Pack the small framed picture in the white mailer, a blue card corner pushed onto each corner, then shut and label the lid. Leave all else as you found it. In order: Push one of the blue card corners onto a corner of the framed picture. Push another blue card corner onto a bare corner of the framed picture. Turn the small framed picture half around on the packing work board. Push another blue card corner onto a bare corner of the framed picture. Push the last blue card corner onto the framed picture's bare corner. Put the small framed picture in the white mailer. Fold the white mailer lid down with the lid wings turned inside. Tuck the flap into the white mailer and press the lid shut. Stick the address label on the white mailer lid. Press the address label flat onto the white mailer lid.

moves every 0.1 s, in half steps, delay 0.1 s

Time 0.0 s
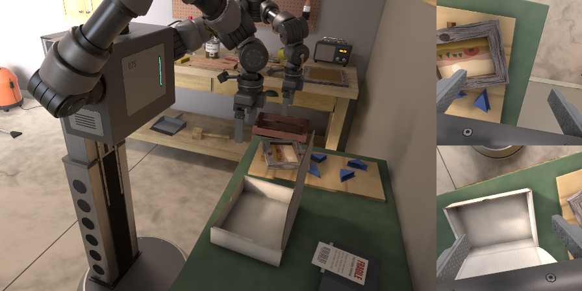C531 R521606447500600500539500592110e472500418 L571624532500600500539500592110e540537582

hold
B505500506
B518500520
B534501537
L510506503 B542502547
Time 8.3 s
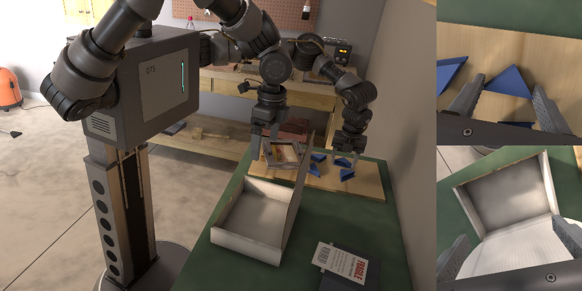C531 R532606425500600500552500585110e478500405 L623663498506599513591500459064e579567527

L500470500e498472501
L500458500e498466504
L499450498
L499452498
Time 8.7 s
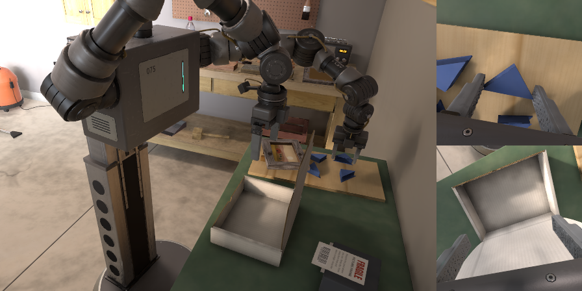C531 R532606425500600500552500585110e478501405 L623657498506599513591500459064e579563528

L500466500
L500478500
hold
hold
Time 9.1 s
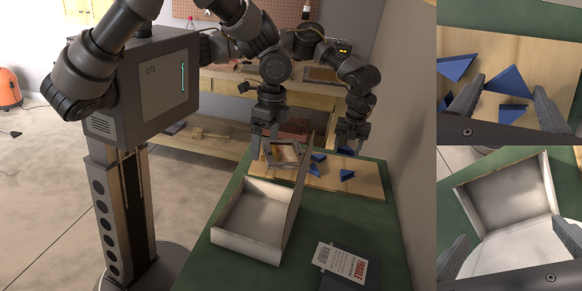C531 R532606425500600500552500585110e478500405 L623649498506599513591500459064e579558529

hold
B500500504
B500500516
B500500533
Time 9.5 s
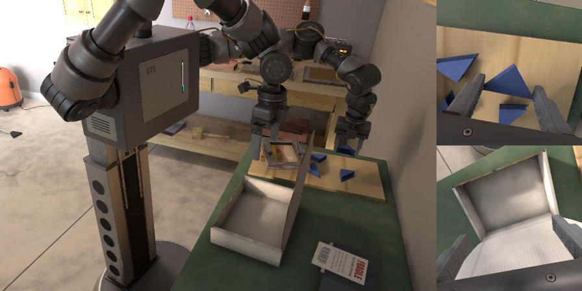C531 R532606426500600500551500586110e479500405 L623649499506599513591500459064e578558529

R501500504 L500500507 B500500549
B500500561
R502498506 L500500507 B500500567
R501498504 B500500567
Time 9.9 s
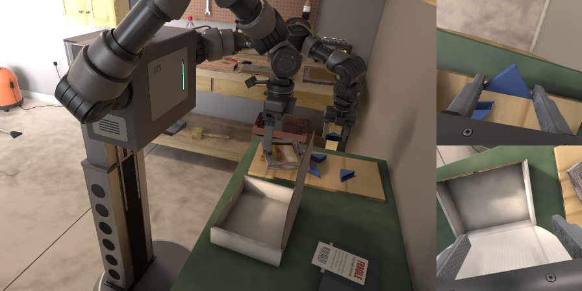C531 R540606441500600500538500593110e489501411 L619649528504599514596500474064e572558548

B500500563
R498500497 L498498497 B500500554
B500500541
B500500525
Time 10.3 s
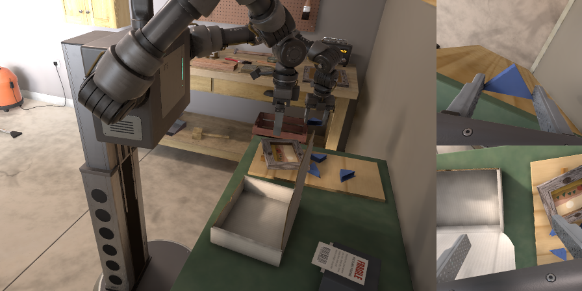C531 R547606461500600500521500598110e502501423 L608649559501599514600500491064e558558572

R499500496 L501498494
R500500493 L501498492
hold
hold
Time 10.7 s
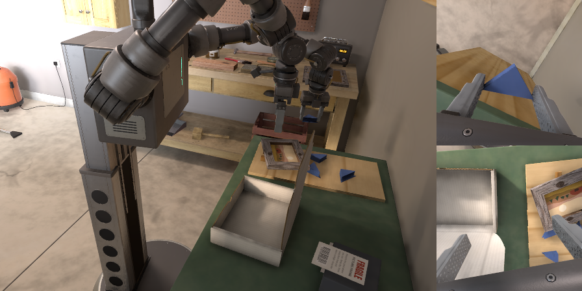C531 R547606464500600500518500598110e505501425 L606649564501599514600500494064e554558577

hold
R498500504
hold
hold
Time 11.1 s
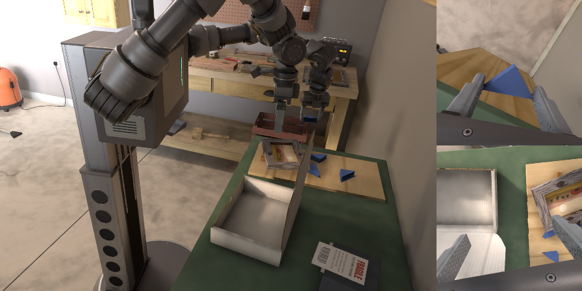C531 R547606464500600500518500598110e505500425 L606649564501599514600500494064e554558577

hold
hold
R505508506502520499460 L496498488500510500500
R509520513502542499460 L492496471498522501500
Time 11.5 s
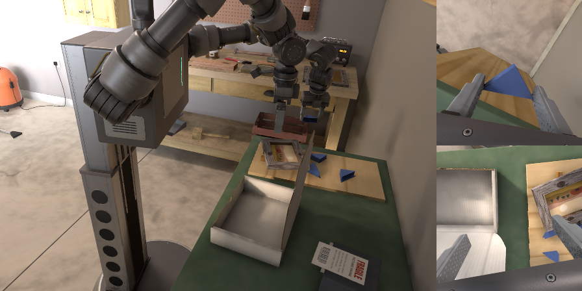C531 R547606464500600500520500598110e505500425 L606649563501599514600500493064e554558577

R516536518502568496460e542542489 L486492443498544501500
R521546522504588495460 L483490419498562501500
R524550522504600495461 L477492400498576501500
R523550525504604495500 L473496391497584502500
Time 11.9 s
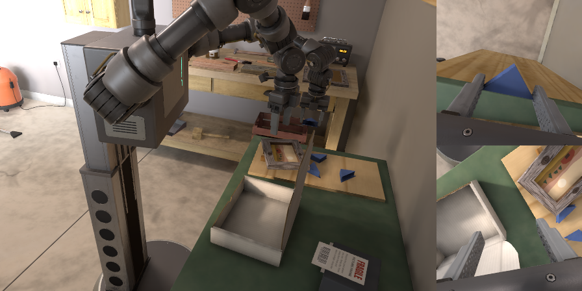C531 R551614468503600501568497573064e512508424 L603648550505599512591500458064e554555575

R522550526506602495500 L475502397498580501500
R522550526508602494500 L476506409499572498500e506484461
R522550524508600494500 L482506434499552498500
R521550522509598496500 L491504460500532500500
